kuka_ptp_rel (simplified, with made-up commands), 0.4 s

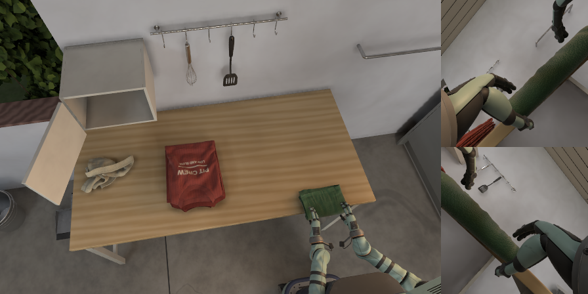R joints 6 10 -39 87 -84 -44 118, 483 -77 806, 82 5 -58, 58 3 82, 68, tips 13 0 105, 18 79 106, 3 81 105. L joints -2 -1 -24 88 56 27 -72, 482 86 806, 82 -4 -58, -58 3 -82, 69, tips 12 0 105, 17 -80 106, 3 -82 106. Torso joints 282. Base. Camera 143 603 2335, 46 -7 -89, -15 -99 0

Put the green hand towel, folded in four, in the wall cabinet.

R: PTP_REL {A1 -0.01, A2 -0.21, A3 0.53, A4 1.20, A5 1.29, A6 0.74, A7 -2.31}
R: GRIP(44.8)
R: SET_thumb({thumb_x 0.7, thumb_y 16.7, thumb_z -1.7})
R: SET_index({index_x -0.1, index_y -12.1, index_z -0.9})
R: SET_middle({middle_x 0.1, middle_y -8.7, middle_z -0.3})
L: PTP_REL {A1 0.11, A2 -0.27, A3 0.20, A4 0.98, A5 2.39, A6 -0.78, A7 -2.41}
L: GRIP(60.1)
L: SET_thumb({thumb_x 0.5, thumb_y -1.4, thumb_z -0.8})
L: SET_index({index_x -0.1, index_y 2.1, index_z -0.9})
L: SET_middle({middle_x 0.0, middle_y 7.4, middle_z -0.1})
